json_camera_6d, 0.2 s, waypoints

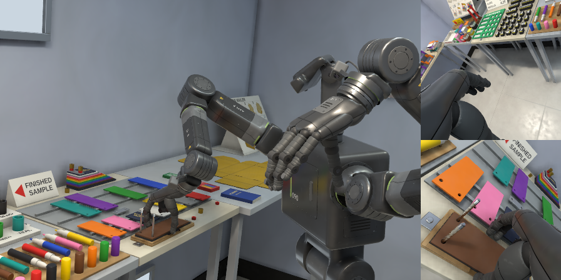R -139 241 1475, -8 97 23, -87 -18 46, 62, tips 15 7 125, 24 84 125, 6 85 126, -10 40 59, -22 41 54. L 149 62 819, -10 98 19, 95 3 32, 96, tips 15 12 123, 21 -106 124, 4 -106 125, -13 -107 122, -28 -104 102. Base. Camera 556, 10 -98 -19
{"right": {"position": [-0.139, 0.241, 1.475], "rotation": [-0.491, 0.166, -0.855, -0.868, -0.179, 0.463], "gripper": 0.062, "thumb": [0.015, 0.007, 0.125], "index": [0.024, 0.084, 0.125], "middle": [0.006, 0.085, 0.126], "ring": [-0.010, 0.040, 0.059], "little": [-0.022, 0.041, 0.054]}, "left": {"position": [0.149, 0.062, 0.819], "rotation": [-0.309, -0.213, 0.927, 0.946, 0.030, 0.322], "gripper": 0.096, "thumb": [0.015, 0.012, 0.123], "index": [0.021, -0.106, 0.124], "middle": [0.004, -0.106, 0.125], "ring": [-0.013, -0.107, 0.122], "little": [-0.028, -0.104, 0.102]}, "base": [0.000, 0.000, 0.000]}

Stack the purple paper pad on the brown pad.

{"right": {"position": [-0.138, 0.224, 1.472], "rotation": [-0.476, 0.170, -0.863, -0.876, -0.177, 0.448], "gripper": 0.062, "thumb": [0.015, 0.008, 0.125], "index": [0.024, 0.084, 0.125], "middle": [0.006, 0.084, 0.126], "ring": [-0.010, 0.041, 0.064], "little": [-0.021, 0.039, 0.059]}, "left": {"position": [0.148, 0.062, 0.819], "rotation": [-0.309, -0.213, 0.927, 0.946, 0.031, 0.322], "gripper": 0.096, "thumb": [0.015, 0.012, 0.123], "index": [0.021, -0.106, 0.124], "middle": [0.004, -0.106, 0.125], "ring": [-0.013, -0.107, 0.122], "little": [-0.028, -0.104, 0.102]}, "base": [0.000, 0.000, 0.000]}
